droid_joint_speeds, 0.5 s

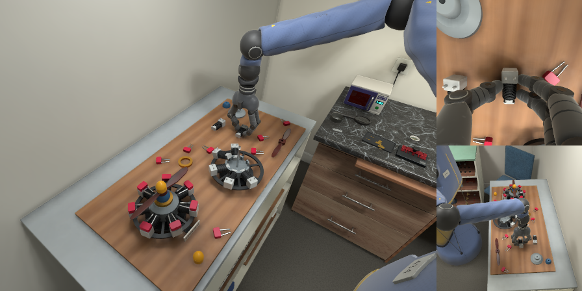R joints 114 46 -126 100 -69 13 -54, 781 -373 42, 0 -1 -100, -97 -25 0, 25, tips 0 -23 177, 15 24 178, -15 24 178. Torso joints 637. Base. Camera 249 267 672, 54 -51 -66, -66 -75 4

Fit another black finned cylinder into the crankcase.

[0.06, 0.01, -0.01, 0.04, -0.02, 0.03, 0.03, 0.97, 0.000, 0.056, -0.025, 0.000, -0.043, -0.016, 0.000, -0.040, -0.014, 0.000, 0.000, 0.000, 0.000]
